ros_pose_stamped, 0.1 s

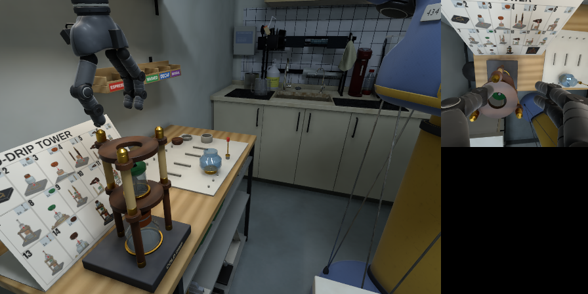R 977 -25 360, -6 -8 -100, -56 -82 10, 80, tips 0 -52 177, 15 50 178, -15 51 178. Base. Camera 873 517 492, -21 -89 -40, -97 23 1
pose: {position: {x: 0.9770, y: -0.0253, z: 0.3602}, orientation: {x: 0.954, y: -0.295, z: -0.014, w: 0.047}}
gripper: {position: 0.0800}
thumb: {thumb_x: 0.0000, thumb_y: -0.0522, thumb_z: 0.1768}
index: {index_x: 0.0152, index_y: 0.0499, index_z: 0.1779}
middle: {middle_x: -0.0152, middle_y: 0.0506, middle_z: 0.1784}
base: {forward: 0.0000, left: 0.0000, turn_left: 0.000}

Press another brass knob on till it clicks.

pose: {position: {x: 0.9840, y: -0.0385, z: 0.3508}, orientation: {x: 0.954, y: -0.295, z: -0.013, w: 0.049}}
gripper: {position: 0.0807}
thumb: {thumb_x: 0.0000, thumb_y: -0.0523, thumb_z: 0.1770}
index: {index_x: 0.0152, index_y: 0.0498, index_z: 0.1780}
middle: {middle_x: -0.0152, middle_y: 0.0506, middle_z: 0.1786}
